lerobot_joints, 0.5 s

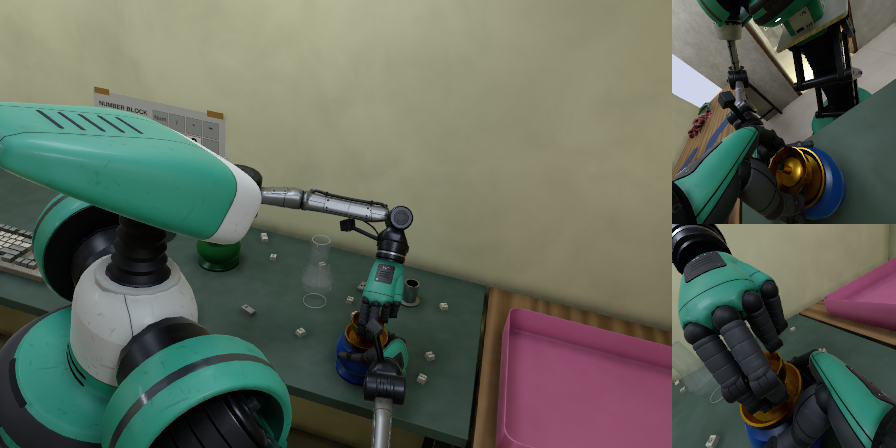R joints 35 28 -52 100 -144 30 -106, 522 73 63, 1 86 -51, 100 -1 0, 96, tips 15 -21 118, 22 98 127, 5 101 127, -12 101 123, -28 99 105. L joints 94 24 -92 62 125 -92 -101, 516 74 125, 2 -1 -100, 74 67 1, 60, tips 17 -8 124, 23 -84 125, 5 -82 125, -10 -43 56, -22 -41 51. Torso joints 247. Base. Camera -111 -606 868, 52 70 -49, 83 -55 11
{"right_j1.pos": 35.5, "right_j2.pos": 28.3, "right_j3.pos": -51.6, "right_j4.pos": 100.0, "right_j5.pos": -143.9, "right_j6.pos": 30.0, "right_j7.pos": -105.8, "right_grip.pos": 100, "right_thumb_x.pos": 15.4, "right_thumb_y.pos": -20.5, "right_thumb_z.pos": 117.8, "right_index_x.pos": 22.5, "right_index_y.pos": 97.6, "right_index_z.pos": 126.8, "right_middle_x.pos": 5.2, "right_middle_y.pos": 101.1, "right_middle_z.pos": 126.8, "right_ring_x.pos": -11.5, "right_ring_y.pos": 100.8, "right_ring_z.pos": 122.7, "right_little_x.pos": -27.9, "right_little_y.pos": 99.4, "right_little_z.pos": 104.9, "left_j1.pos": 93.6, "left_j2.pos": 23.8, "left_j3.pos": -92.1, "left_j4.pos": 61.7, "left_j5.pos": 124.9, "left_j6.pos": -91.5, "left_j7.pos": -101.5, "left_grip.pos": 62, "left_thumb_x.pos": 16.7, "left_thumb_y.pos": -8.2, "left_thumb_z.pos": 124.4, "left_index_x.pos": 22.8, "left_index_y.pos": -84.0, "left_index_z.pos": 124.9, "left_middle_x.pos": 5.4, "left_middle_y.pos": -81.7, "left_middle_z.pos": 124.7, "left_ring_x.pos": -10.4, "left_ring_y.pos": -43.0, "left_ring_z.pos": 55.8, "left_little_x.pos": -22.0, "left_little_y.pos": -41.4, "left_little_z.pos": 50.8, "t1.pos": 246.5, "forward.pos": 0.0, "left.pos": 0.0, "turn_left.pos": 0.0}

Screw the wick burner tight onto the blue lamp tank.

{"right_j1.pos": 35.4, "right_j2.pos": 28.0, "right_j3.pos": -51.7, "right_j4.pos": 99.3, "right_j5.pos": -144.1, "right_j6.pos": 29.7, "right_j7.pos": -105.9, "right_grip.pos": 94, "right_thumb_x.pos": 14.7, "right_thumb_y.pos": -5.8, "right_thumb_z.pos": 122.6, "right_index_x.pos": 19.8, "right_index_y.pos": 82.1, "right_index_z.pos": 129.1, "right_middle_x.pos": 5.4, "right_middle_y.pos": 93.6, "right_middle_z.pos": 127.4, "right_ring_x.pos": -11.0, "right_ring_y.pos": 99.2, "right_ring_z.pos": 122.8, "right_little_x.pos": -28.0, "right_little_y.pos": 99.4, "right_little_z.pos": 104.4, "left_j1.pos": 93.6, "left_j2.pos": 23.7, "left_j3.pos": -92.0, "left_j4.pos": 61.4, "left_j5.pos": 124.6, "left_j6.pos": -91.5, "left_j7.pos": -101.7, "left_grip.pos": 47, "left_thumb_x.pos": 17.5, "left_thumb_y.pos": -40.8, "left_thumb_z.pos": 118.3, "left_index_x.pos": 21.8, "left_index_y.pos": -71.4, "left_index_z.pos": 123.6, "left_middle_x.pos": 5.5, "left_middle_y.pos": -71.8, "left_middle_z.pos": 122.7, "left_ring_x.pos": -10.7, "left_ring_y.pos": -43.4, "left_ring_z.pos": 55.6, "left_little_x.pos": -21.6, "left_little_y.pos": -41.3, "left_little_z.pos": 50.7, "t1.pos": 246.3, "forward.pos": 0.0, "left.pos": 0.1, "turn_left.pos": 0.0}
